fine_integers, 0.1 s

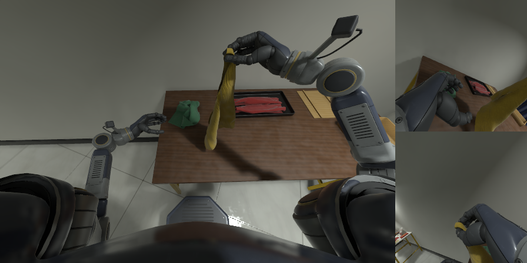R 455 -81 488, 3 95 -31, 95 7 30, 0, tips 16 44 122, 21 56 125, 4 56 124, -13 52 122, -28 55 109. L 458 162 180, 1 -98 -21, -100 -1 0, 61, tips 15 -9 124, 21 -85 125, 4 -85 125, -13 -85 121, -28 -87 110. Base. Head 0 57. Camera 102 0 675, 54 0 -84, 0 -100 0
45459,-8149,48827,-12567,-16975,-12533,0,1561,4428,12221,2083,5604,12455,416,5556,12421,-1274,5176,12180,-2750,5453,10938,45766,16248,18005,13715,-13607,11020,6116,1500,-879,12407,2143,-8494,12510,384,-8495,12500,-1281,-8533,12138,-2807,-8746,10956,0,0,0,16,9988

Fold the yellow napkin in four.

45700,-8708,50275,-12719,-16417,-12941,0,1653,5001,12013,2050,5094,12268,425,5441,12324,-1274,5163,12177,-2757,5445,10938,45795,15887,17999,13501,-13380,11174,6170,1512,-844,12406,2137,-8483,12510,387,-8456,12505,-1275,-8491,12140,-2754,-8781,10957,-2,2,1,22,9983
